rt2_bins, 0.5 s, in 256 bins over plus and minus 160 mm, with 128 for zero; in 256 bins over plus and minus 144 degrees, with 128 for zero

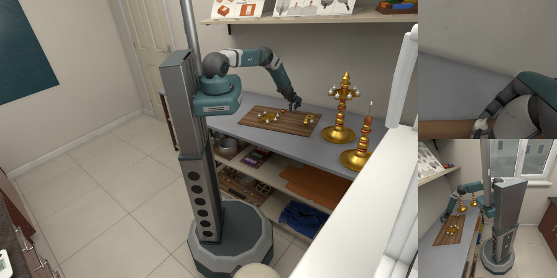R 454 579 29, -16 26 -95, 86 51 0, 7, tips 15 30 125, 15 61 126, 6 44 74. Base. Camera 244 -1036 865, -21 82 -53, 98 15 -15

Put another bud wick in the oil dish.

0 128 128 133 128 128 128 255 128 131 126 129 126 126 128 129 125 128 128 128
